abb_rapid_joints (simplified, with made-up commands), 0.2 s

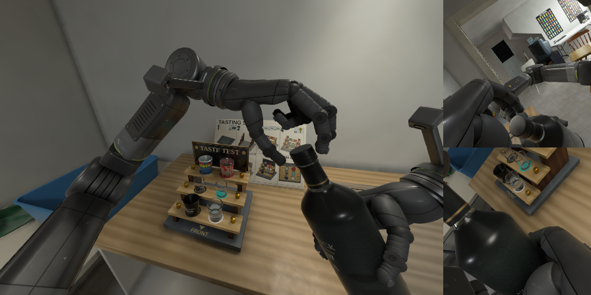R joints 124 60 -95 112 -31 73 -134, 318 -114 212, -77 46 -43, 63 56 -54, 58, tips 12 12 124, 20 84 125, 5 85 126, -12 90 122, -28 99 105. L joints 103 26 -49 92 133 -70 -22, 363 -33 351, -19 -53 -83, 18 81 -56, 41, tips 15 -19 124, 23 -75 125, 6 -75 125, -10 -40 66, -21 -39 59. Torso joints 206. Base. Head 14 17. Camera 153 22 445, 88 24 -41, 25 -97 -3
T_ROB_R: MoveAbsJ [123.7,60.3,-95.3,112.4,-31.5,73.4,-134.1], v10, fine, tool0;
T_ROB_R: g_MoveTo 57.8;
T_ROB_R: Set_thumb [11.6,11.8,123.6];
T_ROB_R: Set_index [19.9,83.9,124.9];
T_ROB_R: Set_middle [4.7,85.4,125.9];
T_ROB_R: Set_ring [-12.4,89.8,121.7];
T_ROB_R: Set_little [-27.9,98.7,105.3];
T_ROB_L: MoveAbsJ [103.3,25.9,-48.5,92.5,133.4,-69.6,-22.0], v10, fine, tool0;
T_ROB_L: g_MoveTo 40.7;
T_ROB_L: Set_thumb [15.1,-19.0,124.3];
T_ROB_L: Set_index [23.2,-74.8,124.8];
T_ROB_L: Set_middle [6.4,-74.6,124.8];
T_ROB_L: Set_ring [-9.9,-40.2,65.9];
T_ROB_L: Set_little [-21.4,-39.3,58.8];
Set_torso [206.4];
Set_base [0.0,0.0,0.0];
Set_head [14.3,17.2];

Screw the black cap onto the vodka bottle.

T_ROB_R: MoveAbsJ [124.2,60.1,-95.2,112.1,-31.6,73.8,-133.7], v20, fine, tool0;
T_ROB_R: g_MoveTo 43.2;
T_ROB_R: Set_thumb [18.9,48.8,115.5];
T_ROB_R: Set_index [19.4,59.8,121.9];
T_ROB_R: Set_middle [5.5,70.4,122.9];
T_ROB_R: Set_ring [-12.0,84.8,121.7];
T_ROB_R: Set_little [-27.9,99.3,105.2];
T_ROB_L: MoveAbsJ [109.7,33.6,-55.8,101.6,125.3,-59.0,6.1], v200, fine, tool0;
T_ROB_L: g_MoveTo 41.1;
T_ROB_L: Set_thumb [14.9,-18.9,124.3];
T_ROB_L: Set_ring [-10.0,-40.5,65.9];
T_ROB_L: Set_little [-21.0,-39.3,58.9];
Set_base [0.1,0.0,0.0];
